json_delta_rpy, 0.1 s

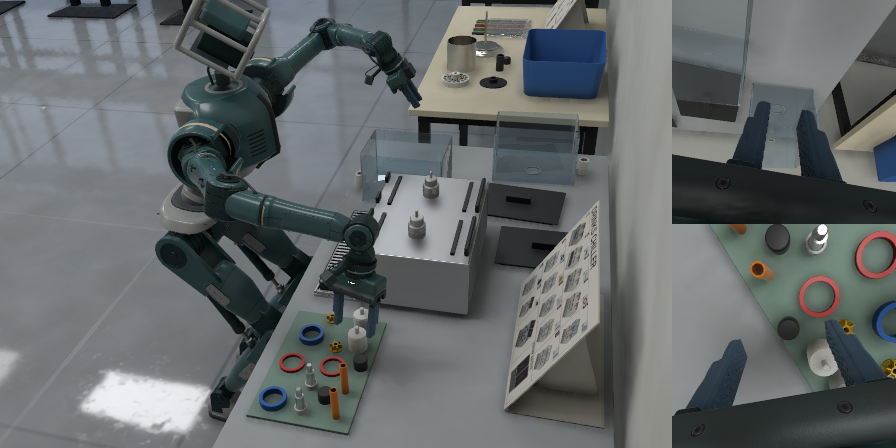R 509 -549 138, -7 -22 -97, -95 33 0, 71. L 480 341 245, 49 13 -86, -2 99 14, 26. Base. Camera 852 -1670 1158, -26 80 -55, 96 27 -7

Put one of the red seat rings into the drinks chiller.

{"right": {"position": {"x": 0.2, "y": -3.1, "z": -2.1}, "rotation": {"roll": -0.6, "pitch": 0.2, "yaw": -4.1}}}
